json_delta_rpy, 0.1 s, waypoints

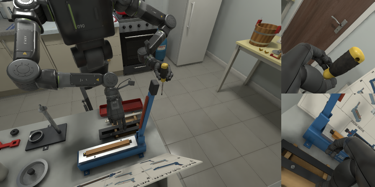R 461 -44 75, 0 0 -100, 97 -25 0, 66, tips 15 6 125, 24 87 126, 6 87 126, -10 40 62, -22 40 56. L 444 219 237, 81 -55 -20, -56 -83 0, 20, tips 15 -29 124, 24 -63 125, 6 -65 125, -10 -43 56, -22 -42 51. Base. Camera 877 -176 659, -63 38 -68, 52 85 -1

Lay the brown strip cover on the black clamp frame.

{"right": {"position": {"x": 12.5, "y": -15.2, "z": 44.6}, "rotation": {"roll": 0.1, "pitch": 0.0, "yaw": 0.3}, "grip": 0.70, "thumb": {"thumb_x": 0.1, "thumb_y": 0.1, "thumb_z": 0.0}, "index": {"index_x": 0.0, "index_y": 0.2, "index_z": 0.0}, "middle": {"middle_x": 0.0, "middle_y": 0.2, "middle_z": 0.0}, "ring": {"ring_x": 0.0, "ring_y": 0.0, "ring_z": 2.9}, "little": {"little_x": 0.2, "little_y": 0.0, "little_z": 1.9}}, "left": {"position": {"x": 0.0, "y": -0.4, "z": -0.2}, "rotation": {"roll": 0.1, "pitch": 0.0, "yaw": -0.5}, "grip": 0.06, "thumb": {"thumb_x": 2.3, "thumb_y": -17.0, "thumb_z": -5.0}, "index": {"index_x": -1.1, "index_y": 7.5, "index_z": -2.1}, "middle": {"middle_x": -0.3, "middle_y": 7.3, "middle_z": -2.4}, "ring": {"ring_x": -0.1, "ring_y": -0.2, "ring_z": -0.1}, "little": {"little_x": 0.5, "little_y": 0.4, "little_z": 0.2}}, "base": {"forward": 0.9, "left": -0.2, "turn_left": 0.0}}
